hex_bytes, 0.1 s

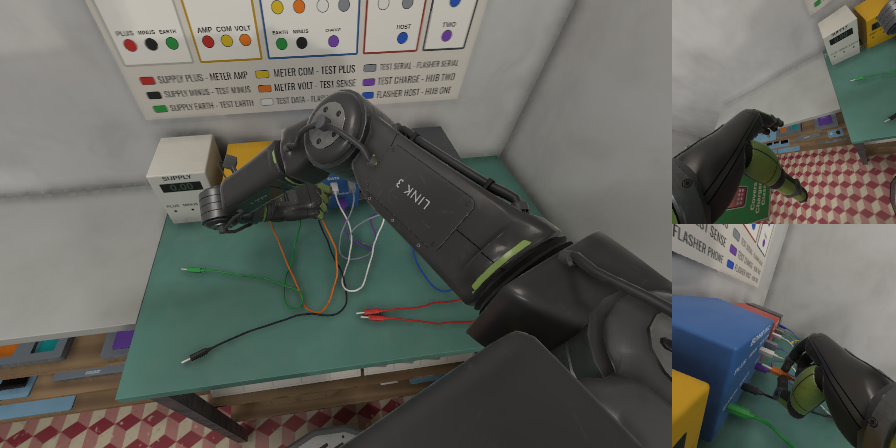R -32 501 482, 44 80 41, 85 -51 9, 0, tips 18 35 106, 19 55 108, 6 45 63, -10 44 55, -22 42 51. L -435 318 34, 1 100 0, 49 0 -87, 96, tips 15 12 123, 21 -106 124, 4 -106 125, -13 -107 122, -28 -104 102. Base. Head -29 49. Camera 576, 0 76 65, 100 0 0

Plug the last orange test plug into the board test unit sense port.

82880381080A8167DCFF6800800800800800800800800800800800800800800800800800800800800800000800800800800800800800800800800800800800800800800800800800800
